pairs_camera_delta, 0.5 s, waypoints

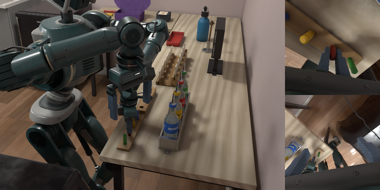R -32 31 814, -2 87 49, -71 34 -62, 110. L -54 139 1230, -2 87 49, 16 49 -86, 13. Base. Camera 773, 2 -87 -49

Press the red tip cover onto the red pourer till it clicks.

L: position x=+14 y=-54 z=-20 rotation rx=+0.0 ry=+0.1 rz=-0.1 grip=-13
